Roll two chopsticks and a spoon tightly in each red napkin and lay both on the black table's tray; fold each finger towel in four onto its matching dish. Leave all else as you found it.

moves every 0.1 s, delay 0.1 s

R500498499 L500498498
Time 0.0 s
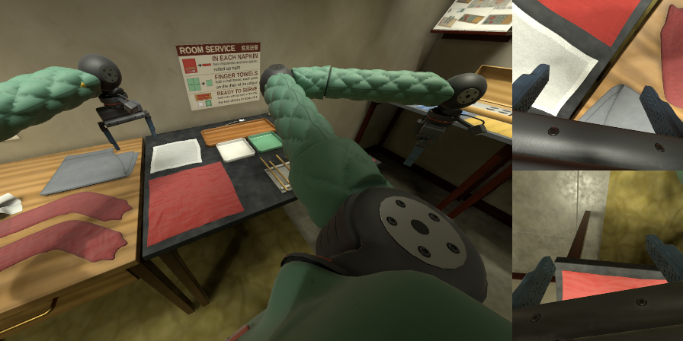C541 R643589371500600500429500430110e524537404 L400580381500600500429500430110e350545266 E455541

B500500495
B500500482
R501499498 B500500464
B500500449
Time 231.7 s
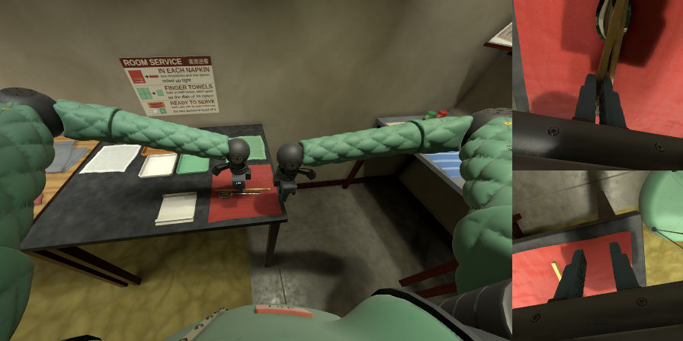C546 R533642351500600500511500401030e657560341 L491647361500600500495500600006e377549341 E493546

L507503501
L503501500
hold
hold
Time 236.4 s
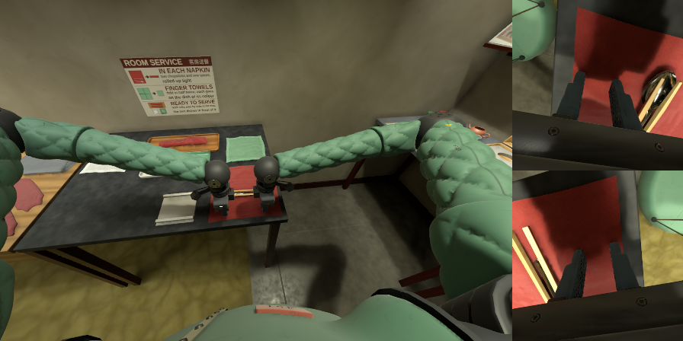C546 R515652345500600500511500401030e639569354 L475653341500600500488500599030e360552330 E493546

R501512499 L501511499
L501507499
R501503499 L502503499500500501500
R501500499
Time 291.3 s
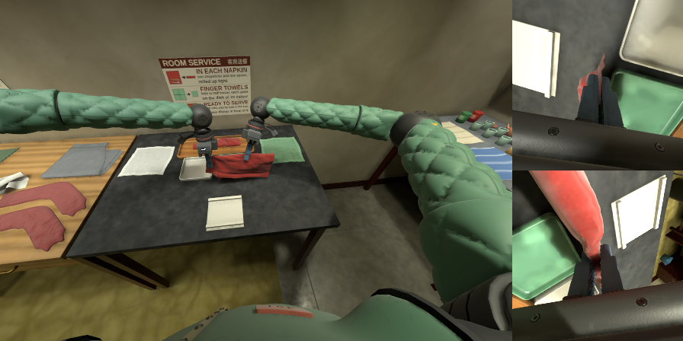C546 R494625386470585456510457410009e626570357 L456631380502598482489518598002e354538323 E493546

hold
hold
hold
hold
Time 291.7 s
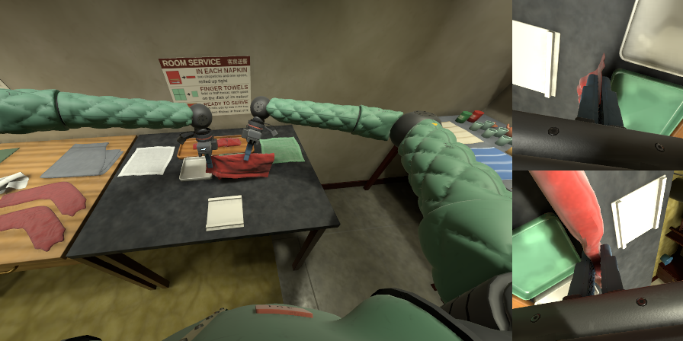C546 R494625386470585456510457410009e626570357 L456631380502598482489518598002e354538323 E493546

hold
hold
hold
hold
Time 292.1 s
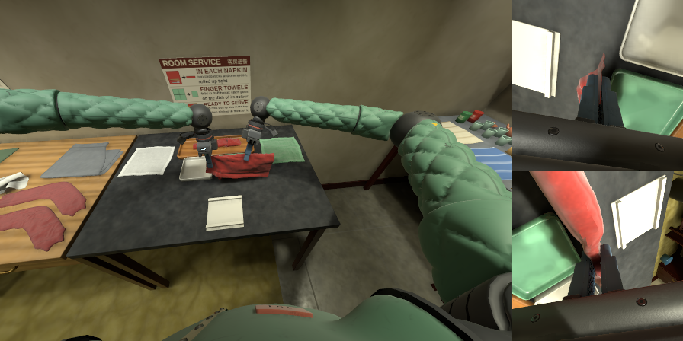C546 R494625386470585456510457410009e626570357 L456631380502598482489518598002e354538323 E493546

hold
hold
hold
hold
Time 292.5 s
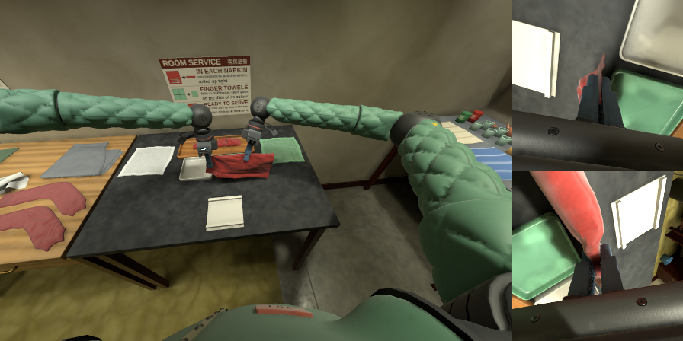C546 R494625386470585456510457410009e626570357 L456631380502598482489518598002e354538323 E493546

hold
hold
hold
hold
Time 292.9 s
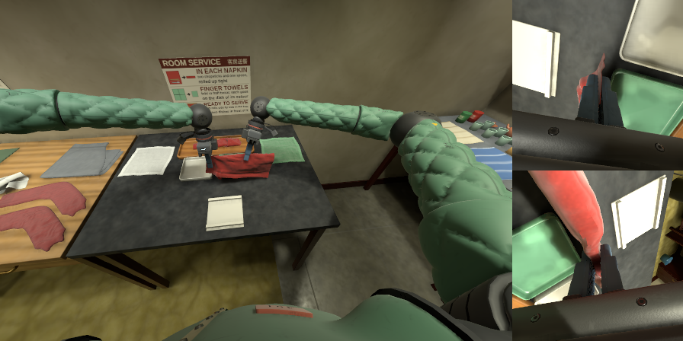C546 R494625386470585456510457410009e626570357 L456631380502598482489518598002e354538323 E493546

hold
hold
hold
hold
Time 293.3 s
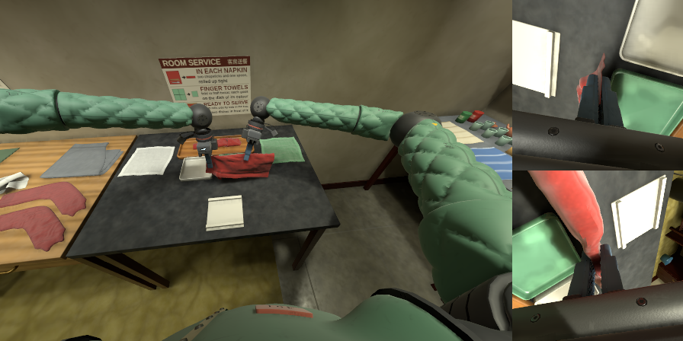C546 R494625386470585456510457410009e626570357 L456631380502598482489518598002e354538323 E493546

hold
hold
hold
hold
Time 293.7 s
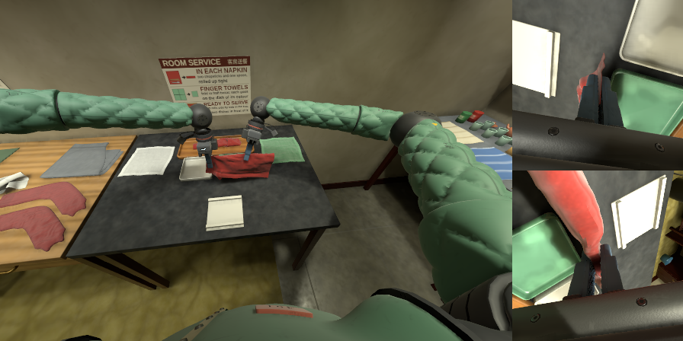C546 R494625386470585456510457410009e626570357 L456631380502598482489518598002e354538323 E493546

hold
hold
hold
hold
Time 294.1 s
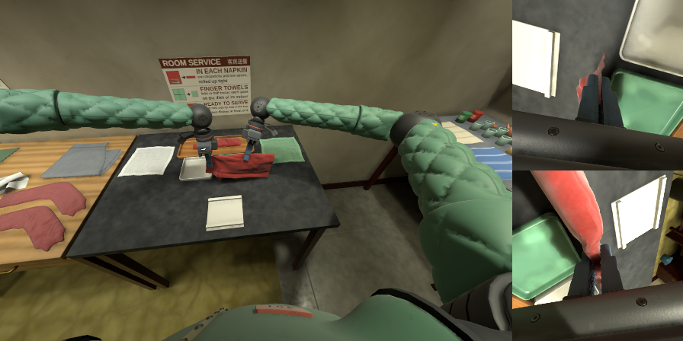C546 R494625386470585456510457410009e626570357 L456631380502598482489518598002e354538323 E493546

hold
hold
hold
hold
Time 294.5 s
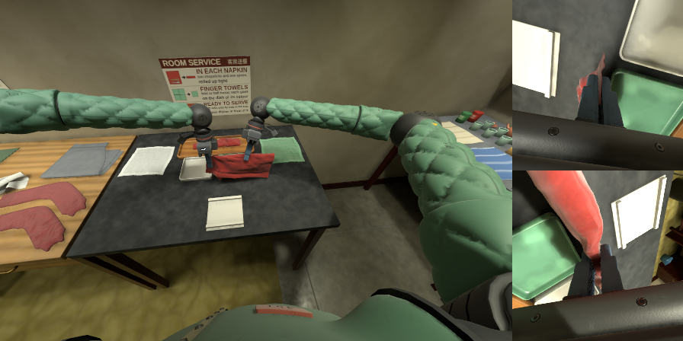C546 R494625386470585456510457410009e626570357 L456631380502598482489518598002e354538323 E493546

hold
hold
hold
hold
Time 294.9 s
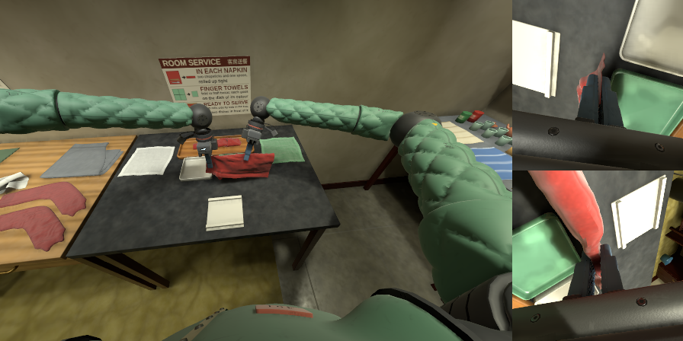C546 R494625386470585456510457410009e626570357 L456631380502598482489518598002e354538323 E493546

hold
hold
hold
hold
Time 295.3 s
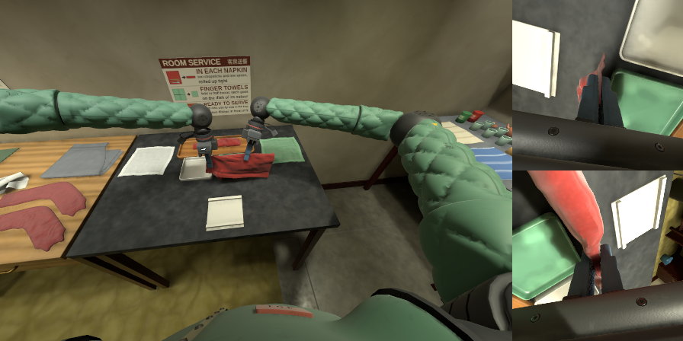C546 R494625386470585456510457410009e626570357 L456631380502598482489518598002e354538323 E493546

hold
hold
hold
hold
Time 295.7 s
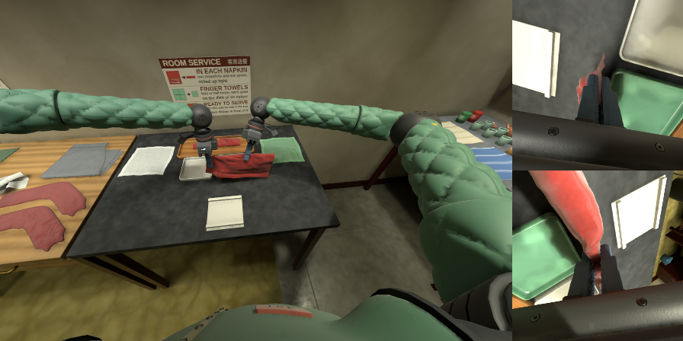C546 R494625386470585456510457410009e626570357 L456631380502598482489518598002e354538323 E493546

hold
hold
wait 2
R498496500 L498496500
R496493501 L496493501
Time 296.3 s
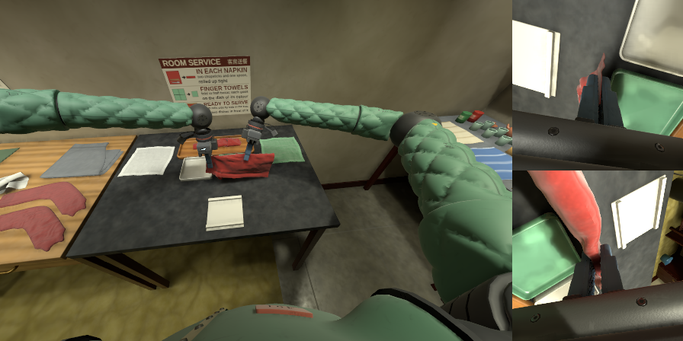C546 R494625386470585456510457410009e626570357 L456631380502598482489518598002e354538323 E493546

R493489503501500500500 L493489503
R491487504502500500500 L490487504
R488485507502500500500 L488486507501501500500
R486487510502500500500 L486487510
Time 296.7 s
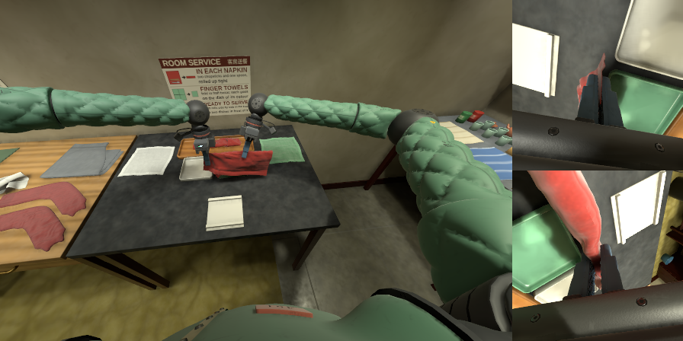C546 R492621387470585457510458410009e624569359 L453627382502598482489518598002e352537322 E493546

R484491515503500500500 L485491514501500501500
R485495517504500501500 L485495517501500501500e503501503
R485496518504500501500e478498509 L485497518502500500500e503501503
R486497518503500500500 L486497518502500500500
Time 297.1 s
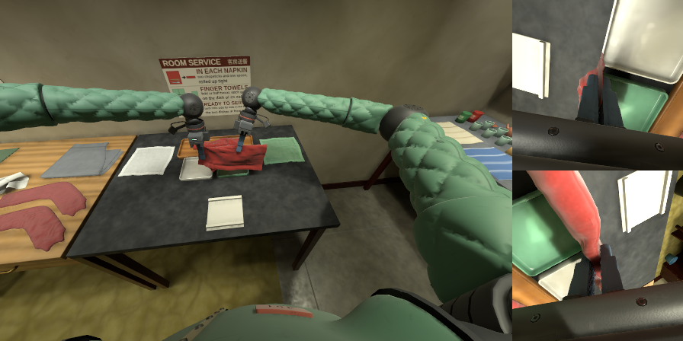C546 R486618393470587461510462408009e617567362 L447624388502599484489516598002e351535320 E493546

R486497518503500500500 L486497518502500501500
R486498518504500501500 L486497518502500501500
R486497518504500501500 L486497518502500500500
R487497518504500500500 L486497518502500500500
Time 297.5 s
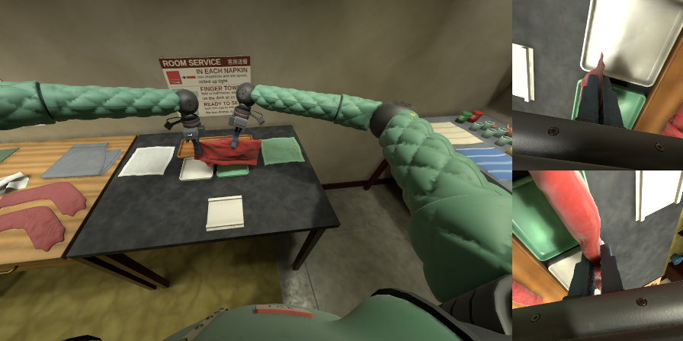C546 R480618401470588464510466407009e610566365 L441623396501599486489514598002e351536320 E493546

R487497518504500500500e476499508 L486498518502500500500e505504506
R486497518504500501500e476499507 L487497518502500501500e507504507
R487497518503500501500e476501507 L488497518502500501500e508505509
R487498519503500501500e475502506 L488498519e509506509
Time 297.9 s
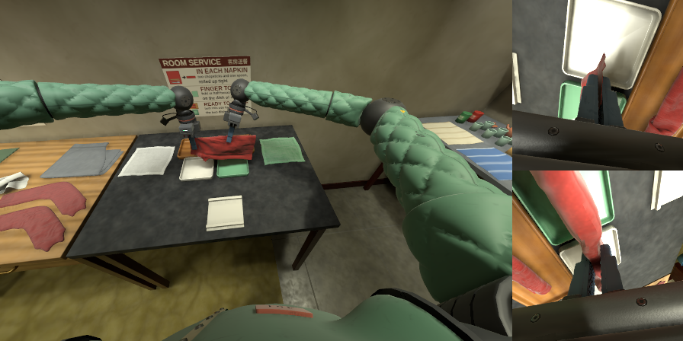C546 R474617409469590469511471405009e603565367 L435623403501599489489512599002e351536319 E493546

R488498519504501501500 L488498519502500500500e508504508
R488498520504501500500 L487498520
R489498520504500500500 L488498520503500500500
R489499520504500501500 L489499520
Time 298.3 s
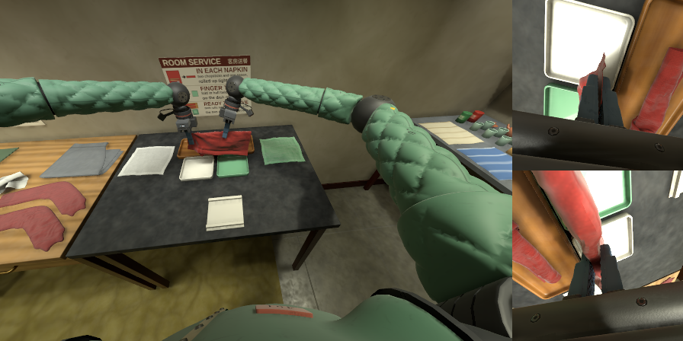C546 R468617417469591473510475404009e596563369 L430622412501600491489509599002e352536320 E493546

R490500520504500501500 L490500521503500501500
R491500521504500501500 L491500521
R491499521504500501500e473499504 L492499521502500501500e515506513
R492500521504500500500e474500504 L491499521502500500500e514505514
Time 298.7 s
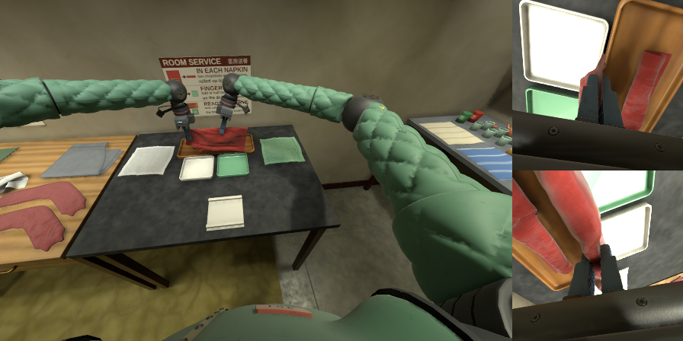C546 R464617426468592477511480403009e589564370 L425623421501600494489506599002e354537322 E493546

R492500521504500500500e473502503 L491499521503500500500
R491501520504500501500 L491501521503500501500
R492500521505500501500 L492501521503500501500
R492501522505500500500 L493501522
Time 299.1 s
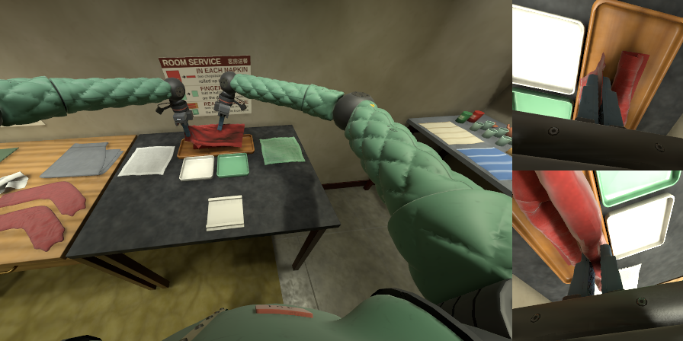C546 R460618435468593482511485402009e582562371 L421624430500600497489503599002e357538325 E493546

R493502521504501500500 L493501521502500500500
R493503520504501501500 L493503520502500500500
R495507519 L495507519502500501500e519512515
R497511517502500501500 L497512517e522515518
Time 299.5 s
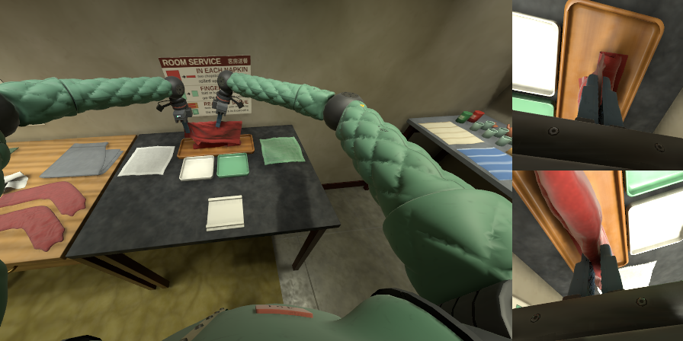C546 R456619444467594487511490401009e575563372 L418625439501600499489501599002e361541328 E493546

R499516512 L499516512e520517516
R501518507500500500500 L500518507e516519512
R501519498498500499500 L501518499500500500500e512519510
R502519490496500499500 L501518491499500500500e508519507
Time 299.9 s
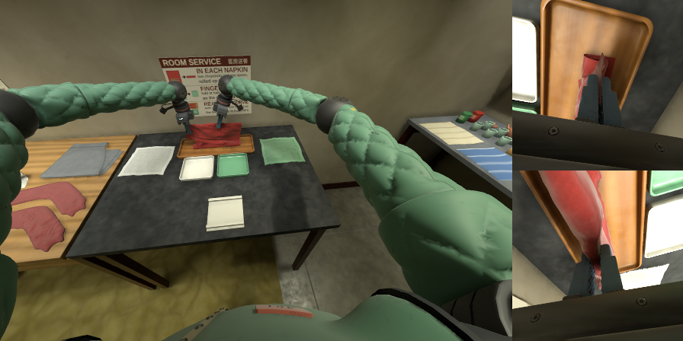C546 R455626450467594488511491401009e569566372 L417632445500600500489500599002e365544332 E493546

R503517485494500499500e486511498 L502517484498500500500e506515505
R503515482493500500500e488515498 L503515481496500499500
R503513481493500500500 L503514481495500499500
R504514480493500499500 L503514481494500499500
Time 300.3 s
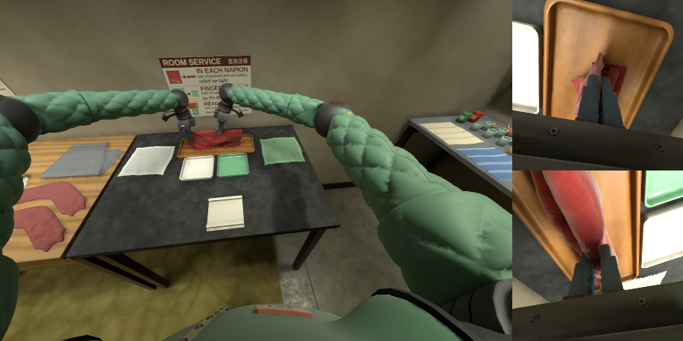C546 R455634445468593481511484402009e569570371 L417640440500600497489503599002e364547331 E493546

R503512482494500499500 L504512482494500500500
R502509484495500500500 L503510483495500500500
R502506487496500500500 L502507487496500500500
R502504490497500500500 L501504490497500500500
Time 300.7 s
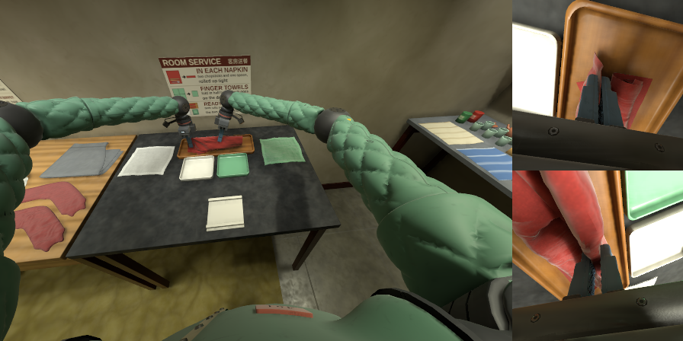C546 R456640438469591473510475404009e571575370 L418646433501599489490511599002e363551330 E493546

R502501494 L501501495
hold
L501498499
hold
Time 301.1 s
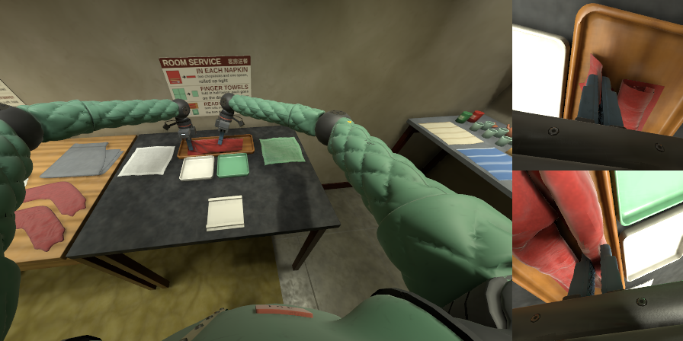C546 R457642436469590471510472404009e571576370 L418648430501599486490514598002e362552330 E493546

hold
hold
L501497499
R501497499 L501496499
hold
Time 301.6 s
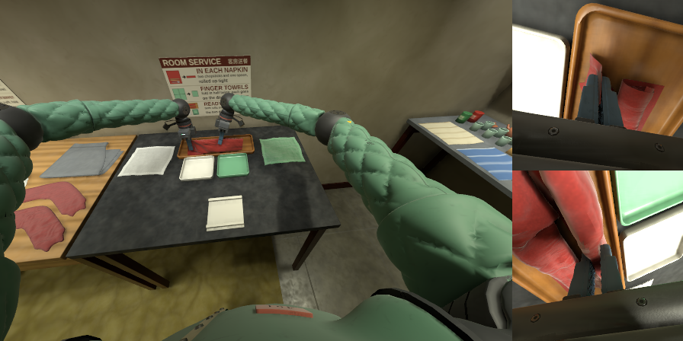C546 R457642436469590471510472404009e571576370 L418648430501599486490514598002e362552330 E493546

hold
hold
R501496499 L501496499
R501494498500500501500 L501493498500500501500
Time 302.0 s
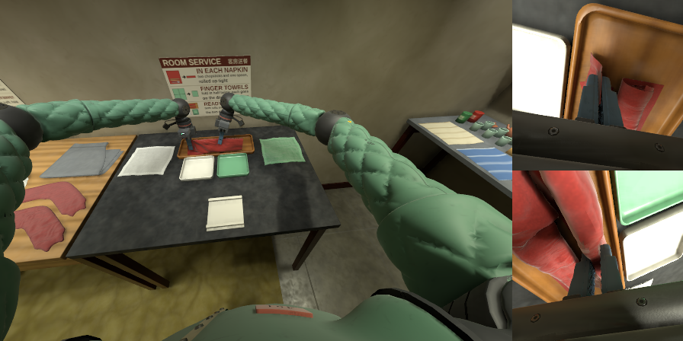C546 R457641436469590471510473404009e571576370 L418647430501599486490514598002e362551330 E493546

R501492498500501503500 L500488498500500503500e510498509
R501491498500501504500 L500485498499500504500e512496509
R502489498499501504500 L501482498499500504500e513494510
R502487498499501505500 L501481498499501505500
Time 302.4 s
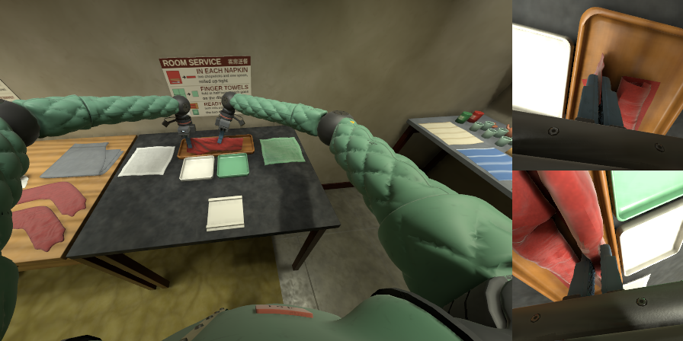C546 R456639436465589471510473404009e573577370 L418644430498599486489514598002e363549330 E493546

R502487498499501505500 L501480498500501506500
R502487498500501506500 L502480497499500506500
R502487496500501505500 L502481496499500505500
R503487496499502505500 L503481495499501504500
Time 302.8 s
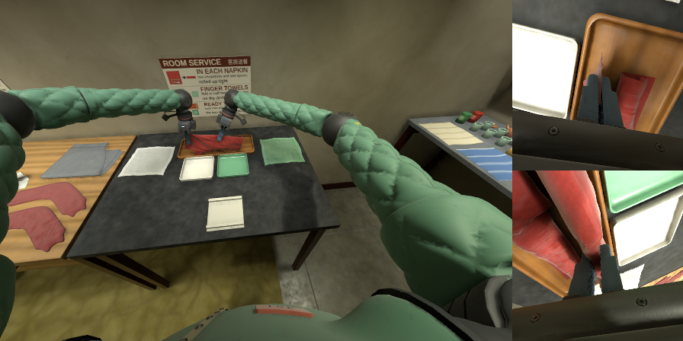C546 R457635435458586471511473404009e577577370 L418636430490598485489514598002e364543331 E493546

R504486494499501504500 L504481494499501504500
R505487493499501504500 L505481494500500504500
R506487492500501504500e504501500 L505482493500500504500e511494506
R506487492500501503500 L506483492499500503500e510494506
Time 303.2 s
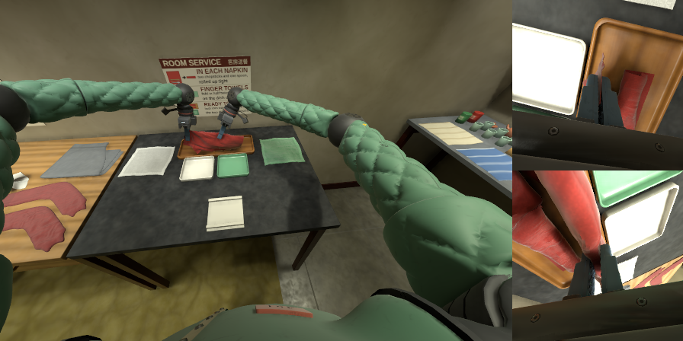C546 R458630433453583470511472405009e582578369 L419629428484598485489514598002e365539331 E493546

R506487493500501503500 L506483493499501503500
R505489494499501503500 L505485494
R504492495 L504490495500500502500
R503494496500500502500 L503492496500500502500
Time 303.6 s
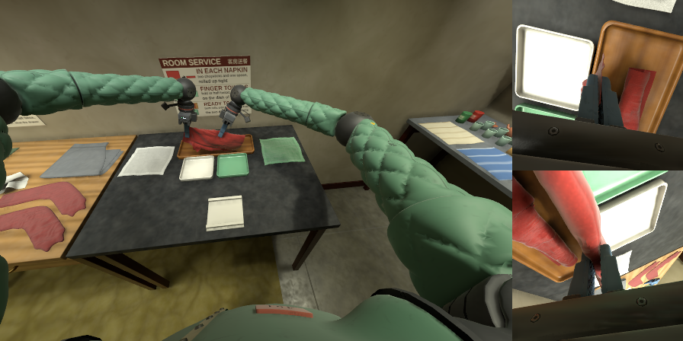C546 R460626431449581471511472405009e588577368 L421623425481597484489514598002e365534331 E493546

hold
hold
R501498499
hold
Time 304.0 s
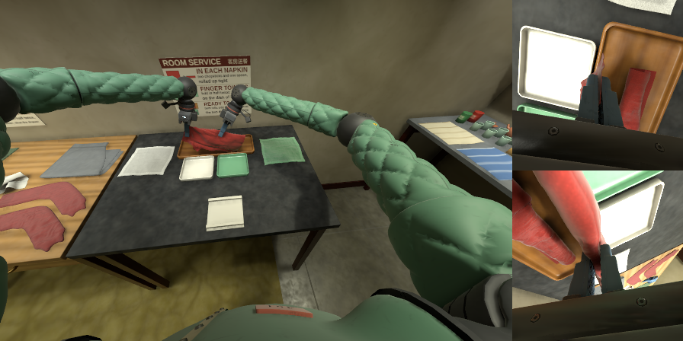C546 R460625430448581471511472405009e590577368 L422622425479597484489514598002e365533331 E493546

hold
hold
hold
hold
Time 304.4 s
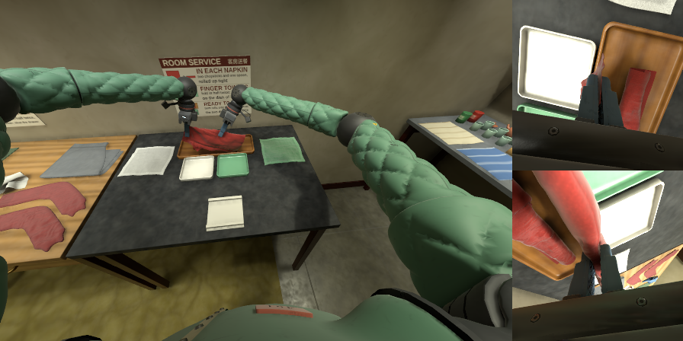C546 R460625430449581471511472405009e590577368 L422622425479597484489514598002e365533331 E493546

R503497496 L503497496
R506496493 L506496493
R510495489 L510494488
R512494486 L513493485
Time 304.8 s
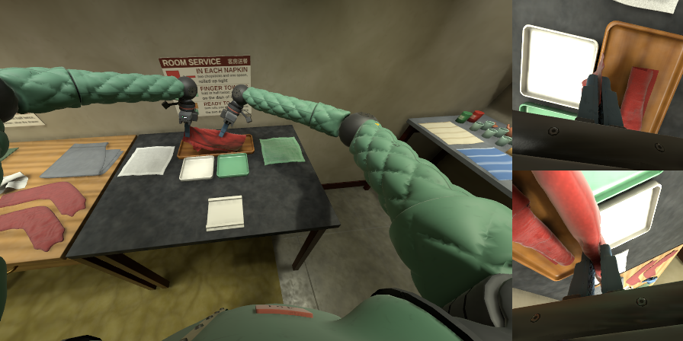C546 R462624428449581471511472404009e591577368 L423621423479597484489514598002e365533330 E493546

R515494484 L516493483e506499504
R518494483500500500500 L518495482
R521495482 L520496483
R522497483e519501494 L521497484
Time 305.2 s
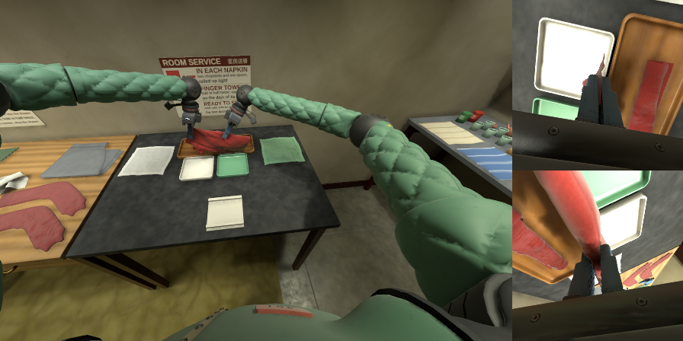C546 R468622422449581471511473404009e600577366 L429619417479597484489514598002e364530329 E493546

R522498484 L523497484
R522497484 L523498484
R523498484 L522498483
R523498484 L522498483
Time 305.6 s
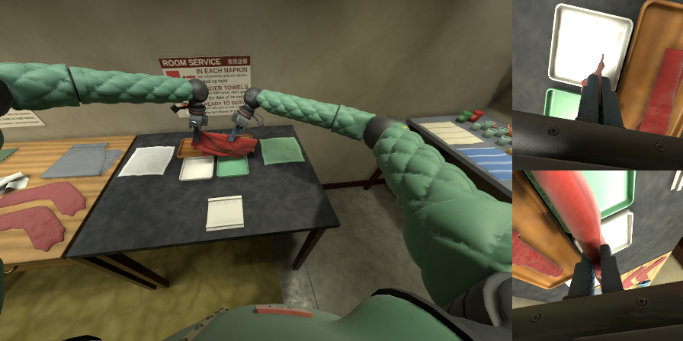C546 R476622416449581471511473404009e610576363 L438619411479597484489514598002e365530330 E493546

R522498484 L522497484e512502509
R521497484 L522498484e512502509
R521498484 L522498484e512502509
R522498484 L522499483
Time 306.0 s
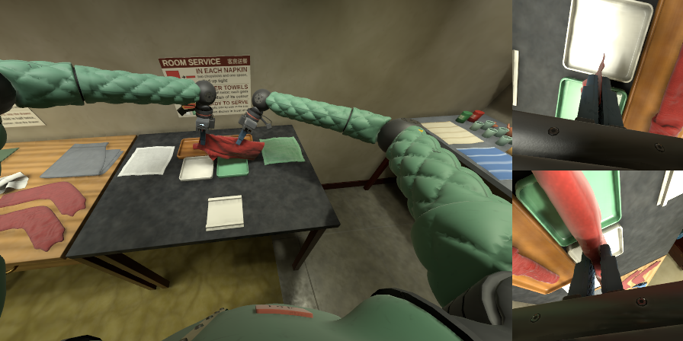C546 R485622410448581471511473404009e620577359 L446619404479597484489514598002e367528331 E493546

R522498484 L521498483
R521498483e517500491 L521498483
R521498483 L521498484
R521498484 L521498484
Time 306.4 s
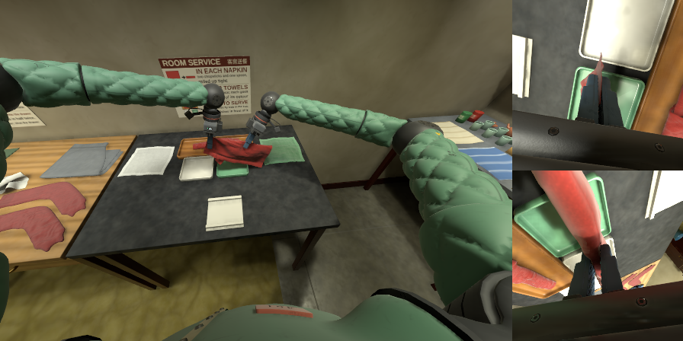C546 R494622403448581471511473404009e629577354 L455619398479597484489514598002e369528333 E493546

R521498484 L521499483
R521498484 L521499483
R520498483 L520499484e514501509
R520498483 L520499484
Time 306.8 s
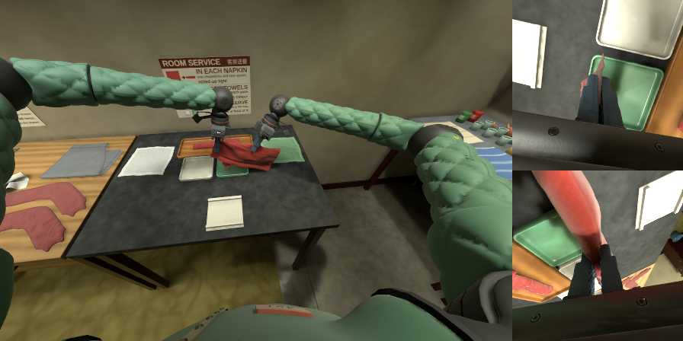C546 R502622397448581471511473404009e638576349 L464619392479597484489514598002e372528335 E493546

R520498483 L520498483
R521498483500500499500e515499489 L521499482
R520498483e515497489 L520499483
R520498484 L520499483
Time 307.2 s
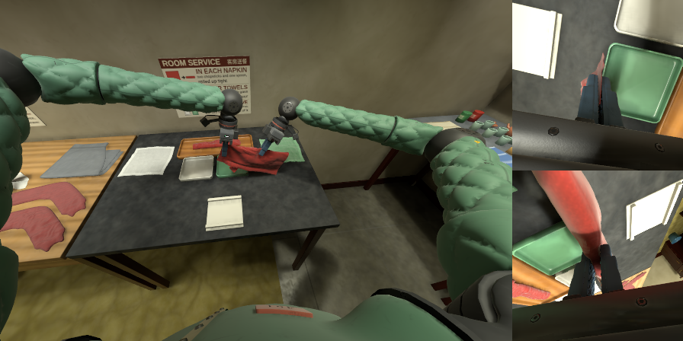C546 R511622391449581471510473404009e647575343 L472619385479596484489514598002e376527338 E493546

R520499484 L520499484
R521499483 L520499483500500499500
R520499483 L520499483
R520498482 L520499482e516503509
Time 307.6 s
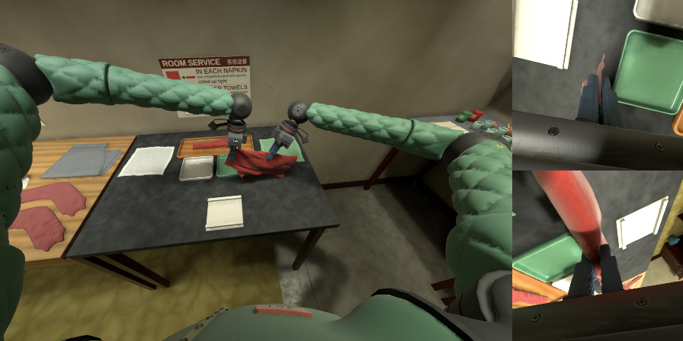C546 R520622384449581471510473404009e655574336 L481619379480597484489514598002e380527340 E493546

R520498483 L520500483e517501509
R520498483 L520499483
R519499483 L520499483
R520499483500500499500 L519499483500500499500
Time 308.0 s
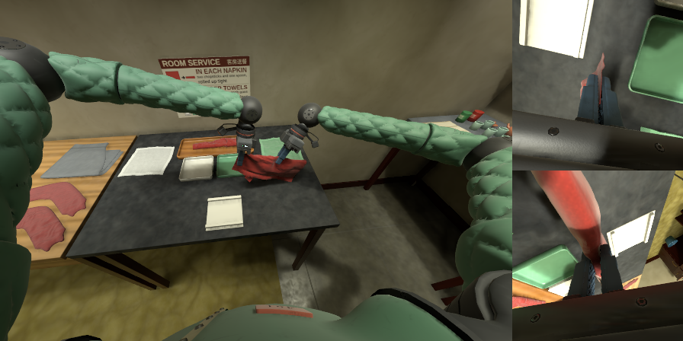C546 R528622378449581471510473404009e663573328 L489619372480597484489514598002e385526343 E493546

R520499483e514495485 L520500483
R520499483 L520500483
R519498483 L519500483
R519499482 L519500482500500499500
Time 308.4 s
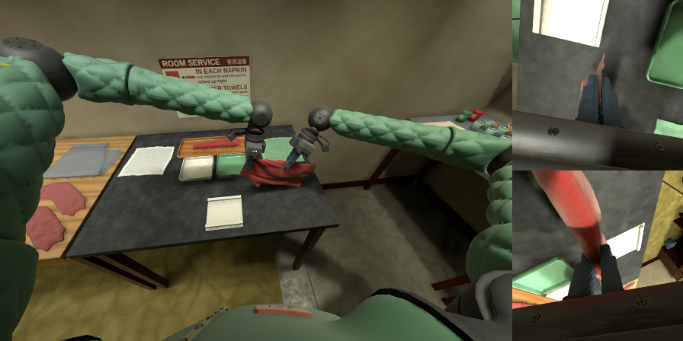C546 R536622371450581471510473404009e670571321 L498620366480597484489514598002e391527346 E493546

R517500480500499499500 L517502480e514505507
R515502479500499498500 L515504478500500498500e512506506
R512503477500499497500 L513506477500499497500e509508505
R511504477500499497500 L511507477500499497500
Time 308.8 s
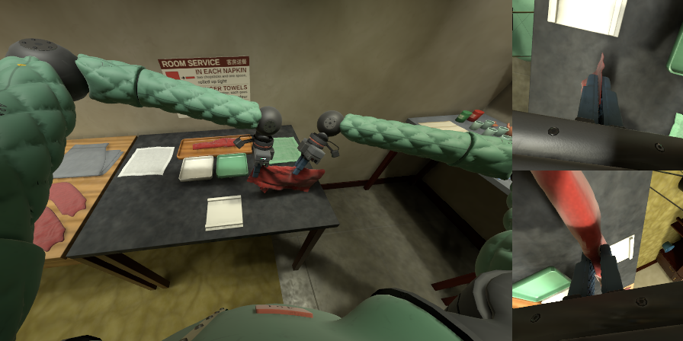C546 R543623363451582471510473404009e676569313 L505621358482597485489514598002e395528348 E493546

R510505478500499497500 L509509478500500497500
R509507480500499497500 L508512480500500497500
R506511486499499496500 L506517486499499496500
R502515493498499496500 L503521493498499495500
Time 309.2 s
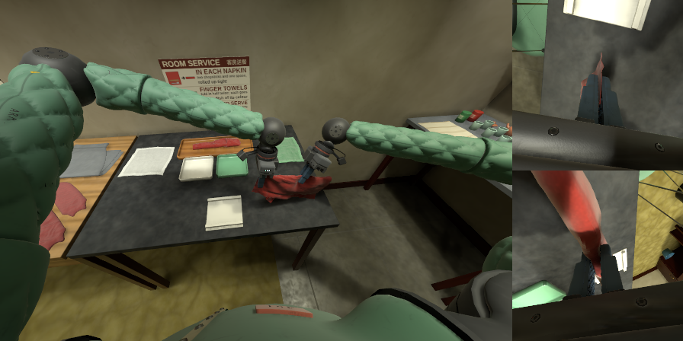C546 R547626355455584470510472405009e679568307 L509626350486598485489514598002e397531350 E493546

R500518500497499495500 L500525499497499495500e495524501
R499518505497498495500e489508516 L498524505496499495500
R498517508497498496500e487507518 L498522509496499496500
R498515511496499496500 L498520511496499496500
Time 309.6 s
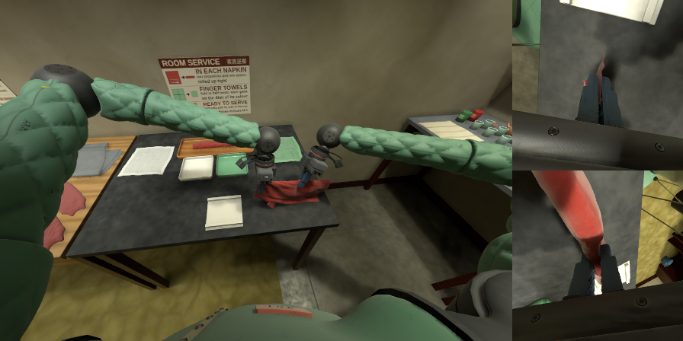C546 R548633356461586466511467406009e677571310 L509636351493598479489520597002e395539350 E493546

R498515513495499496500 L498520512496500496500
R498514514495499497500 L498518514495500496500
R498511513494499497500 L498514514494499497500
R498509512494500498500 L498511513493499498500
